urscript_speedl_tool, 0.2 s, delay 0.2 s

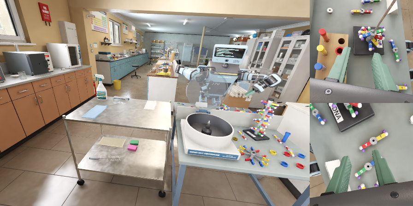R 594 442 1293, 52 84 -16, -31 1 -95, 36. L 909 367 1169, -64 74 20, 28 -1 96, 36. Base. Camera 618, 2 40 92, 100 -6 0

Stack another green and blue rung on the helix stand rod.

speedl(in_tool([-0.207, 0.038, -0.011, 0.38, 0.26, -0.54]), a=5) # right
rq_move(172) # right
speedl(in_tool([0.000, 0.000, 0.000, 0.00, 0.00, 0.00]), a=5) # left
rq_move(172) # left
set_base([0.000, 0.000, 0.00])
